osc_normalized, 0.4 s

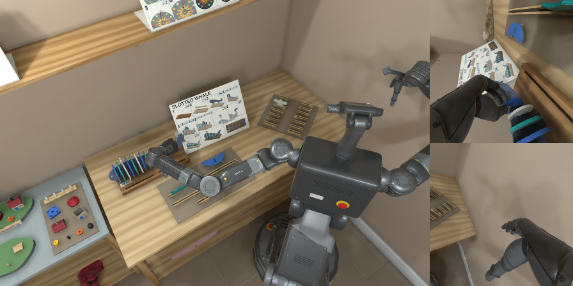R 406 -156 459, 0 0 -100, 100 0 0, 96, tips 15 -12 123, 21 106 124, 4 106 125, -13 107 122, -28 104 102. L 29 796 119, 44 55 -71, -77 64 2, 7, tips 15 -34 125, 24 -57 125, 6 -56 126, -10 -43 56, -22 -42 51. Base. Camera -738 172 1360, 56 26 -79, 37 -93 -4

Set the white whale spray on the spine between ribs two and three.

[0.000, 0.000, 0.000, 0.000, 0.000, 0.000, -1.00, 0.000, 0.000, 0.000, 0.000, 0.000, 0.000, 0.000, 0.000, 0.000, 0.000, 0.000, 0.000, 0.000, 0.000, 0.000, 0.045, -0.041, 0.382, 0.000, 0.000, 0.000, 0.58, 0.000, 0.032, -0.001, 0.000, -0.032, 0.001, 0.000, -0.043, -0.003, 0.001, 0.017, 0.047, -0.002, 0.008, 0.033, 0.000, 0.000, 0.000]
